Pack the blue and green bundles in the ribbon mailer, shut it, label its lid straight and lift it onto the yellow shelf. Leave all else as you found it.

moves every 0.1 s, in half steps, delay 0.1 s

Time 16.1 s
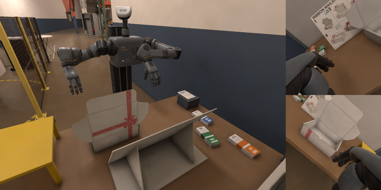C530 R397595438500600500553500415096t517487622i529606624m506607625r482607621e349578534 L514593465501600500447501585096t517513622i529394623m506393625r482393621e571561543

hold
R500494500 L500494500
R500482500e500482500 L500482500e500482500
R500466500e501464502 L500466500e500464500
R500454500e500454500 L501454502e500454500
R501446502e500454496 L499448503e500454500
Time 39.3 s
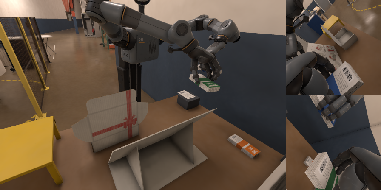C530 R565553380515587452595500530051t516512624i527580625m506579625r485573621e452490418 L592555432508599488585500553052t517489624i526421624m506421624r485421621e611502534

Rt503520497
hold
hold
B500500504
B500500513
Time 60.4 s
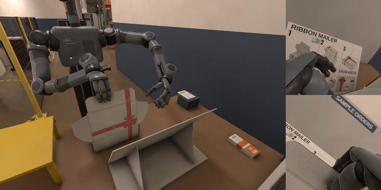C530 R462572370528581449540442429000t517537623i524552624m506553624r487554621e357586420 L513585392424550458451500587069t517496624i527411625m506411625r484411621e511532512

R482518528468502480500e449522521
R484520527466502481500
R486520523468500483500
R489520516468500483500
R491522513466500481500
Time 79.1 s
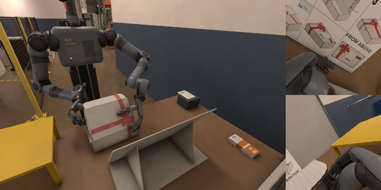C530 R430609379578537450449492415012t517533624i525563625m506561625r487556620e325601459 L480612378423542453437443552088t518506624i528401625m506401624r483401621e500564504

R477482527i501507499r499513501 Lt499500499
R467476538494496509500i500501500
R461476547489494519500e448482515
R458478549482490528500 Lt498501500
R458478549477488534500
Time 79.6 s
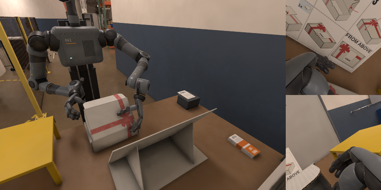C530 R422603388576542450453482414031t517523624i526571624m506571625r485570621e317599463 L480612379422542453437443552088t518505623i528401625m506401624r483400621e500564504

R465478549476488537500
R479478549476486537500 Lr500501500
R510476546474486538500 Lt498500500
R541474542474486538500
R564474540477488538500e550524477
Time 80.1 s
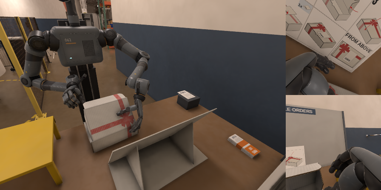C530 R418597401565555447476449417031t517523624i526571625m506571625r485571621e305594465 L480612378422542453437443552089t517506624i528401625m506401624r483401621e500564504

R575476539477488538500
R581476541474486538500
R579476542474484538500
R579476542477486538500
R581478541479486537500
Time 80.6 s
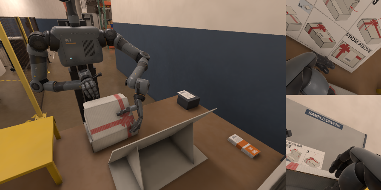C530 R438591412550563440509428431031t517523624i526571625m506571625r485571621e322600460 L480612378423542453437442552089t517506624i528401625m506401624r483401621e500564504

R585486533479486535500
R585494521481488529500
R570504502489492516500 Lt498499500
R552510488
R526510488500500500500e522498486
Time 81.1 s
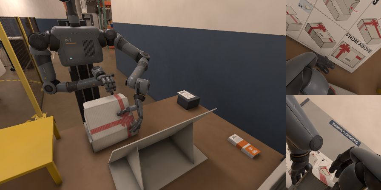C530 R459589417540564434533423445031t517523624i526571625m506571625r485571621e344603457 L480612378423542453437442552089t517506624i528401625m506401624r483401621e500564504

R507504496500500500500
hold
hold
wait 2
R497500499
hold
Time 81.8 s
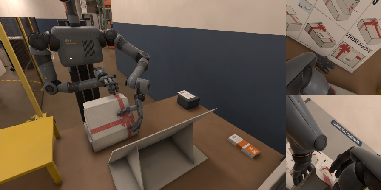C530 R461590416540564434533423445031t517523624i526571625m506571625r485571621e347602455 L480612378422542453437442552088t517506624i528401625m506401624r483401621e500564504

hold
hold
R500516500496498498500 L501500502
R501532502493498497500 L502500503500498500500
R501538502495498496500 Lt498500499
R501536502495500496500
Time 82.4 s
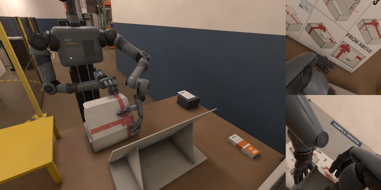C530 R460593416541562433533422447031t517523624i526571625m506571625r485571621e345602454 L481612379423542453437442552088t517505624i528401625m506401624r483401621e500564505

R502534499493500497500
R502536496492500495500
R505536492494500494500m500498500 L500502500
R506536491495500496500 L501504502499500498500t500500501
R507534488496500498500m500497500 L501504502t501500501
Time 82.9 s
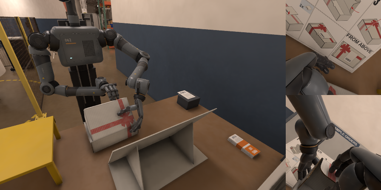C530 R461602416544556429529417452032t517523624i526571625m506573625r485571621e344602451 L481612379423542452437442552088t515505623i528401625m506401624r483401621e500564505

R509534487496500498500 L501506502497502499500r500499500
R509534487 L499508503497502499500t501500500
R507534488m500497499 L499510503496502498500t501500500
R507532488m500500499 L498512504493502497500
R506530491m500501500 L499514506492504495500
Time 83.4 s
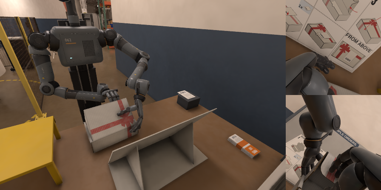C530 R462611413545552427527415455032t517523624i526572625m506569625r485571621e346601449 L481613379423543453436446555088t516506624i528401625m506401624r483400621e500565505

R505522492 L497516507492504495500
R503516493 L497516509491504497500r500501500
R502520496 L497518509490506495500t496499500
R502524499t500494500 L497520509490506495500t494500499
R500526500t499490501i500502501 L498524511488506493500t492500499e500506514
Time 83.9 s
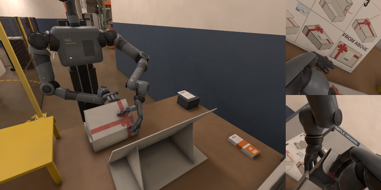C530 R463615413545552428527415455023t517530623i526569624m506570624r485571621e347601448 L480614381423543452436455562088t522505624i528401625m506401624r483400621e500566508

R500528500t499486502i500503501 L498528511488506493500t491500499
R498528501t499481504m500502501 L498530511490506495500t489500499
R498526504t499475505i500504501 L499530513491506497500t488500499
R491524513t498470506i500505501m500504501 L498530511491506497500t487500499
R487508520t499488502m500505501 L498526508492504495500t487500499r500502500
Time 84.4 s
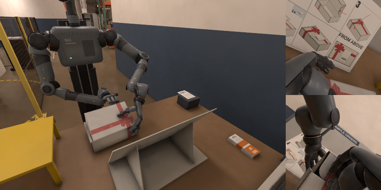C530 R462620415545553428527415455024t517528623i526569625m506568624r485571621e346601449 L480617382423543452437465570088t522506623i528401625m506401624r483400621e500567510

R480494532t500504499m500505501 L498522511492504495500t486499499
R476486540t501509499m500504501 L498520511491506494500t487498499
R476478540i500501500m500499500 L498516508490506495500t491498500
R480470532t500504500i500498500 L500518507491504494500t494499500r500501501
R487466520t500502500i500498499 L499516506491504494500t496499500
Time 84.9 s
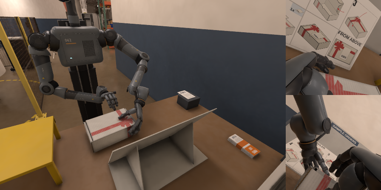C530 R456619424545553428528415455035t517521624i526573625m506573625r485571621e341602453 L479621384423542453440473575088t512506623i528401625m506401624r483401621e500567511

R493468512 L497516507491504494500t497500500
R499476506 L498516508494504494500t496499500
R500486500 L499518506495504496500t495500499r500499500
hold
hold
